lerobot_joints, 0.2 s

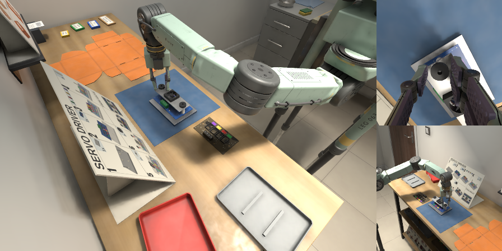R joints 7 106 88 82 75 94 28, 600 -435 81, 0 0 -100, -89 46 0, 33. Torso joints 619. Base. Camera 870 101 564, -38 -50 -78, -80 60 1
{"j1.pos": 6.9, "j2.pos": 105.6, "j3.pos": 87.9, "j4.pos": 82.4, "j5.pos": 74.9, "j6.pos": 94.1, "j7.pos": 27.6, "grip.pos": 28, "t1.pos": 618.5, "forward.pos": 0.0, "left.pos": 0.0, "turn_left.pos": 0.0}

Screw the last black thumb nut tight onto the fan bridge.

{"j1.pos": 7.0, "j2.pos": 106.8, "j3.pos": 89.4, "j4.pos": 82.3, "j5.pos": 73.5, "j6.pos": 93.0, "j7.pos": 0.9, "grip.pos": 28, "t1.pos": 618.7, "forward.pos": 0.0, "left.pos": 0.0, "turn_left.pos": 0.0}
